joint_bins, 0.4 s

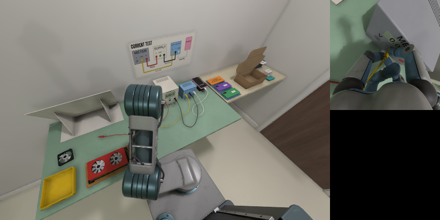R joints -77 110 30 124 -19 -8 62, 541 2 50, 62 -2 -78, -3 -100 0, 0, tips 0 -9 158, 25 0 156, 0 6 155, 23 0 98. Torso joints 590. Base. Head -28 51. Camera 6 128 736, 55 -29 -78, -46 -89 0

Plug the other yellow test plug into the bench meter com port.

128 128 128 128 128 128 128 0 128 127 128 136 128 129 128 127 128 128 128 128 128 128 128 128 128 128
